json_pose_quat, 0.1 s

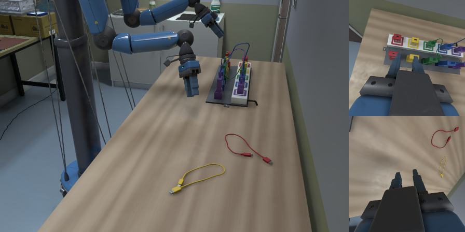R 517 -215 947, 26 -45 -85, 59 -62 51, 33. L 562 299 1063, 68 -2 -73, -1 -100 1, 34. Base. Camera 725 -1372 1478, -21 85 -48, 97 24 0
{"right": {"position": [0.517, -0.215, 0.947], "rotation": [0.269, 0.899, 0.342, 0.044], "gripper": 0.033}, "left": {"position": [0.562, 0.299, 1.063], "rotation": [0.008, 0.930, -0.005, 0.367], "gripper": 0.034}, "base": [0.000, 0.000, 0.000]}

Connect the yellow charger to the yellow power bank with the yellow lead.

{"right": {"position": [0.512, -0.267, 0.938], "rotation": [0.300, 0.874, 0.382, 0.011]}}
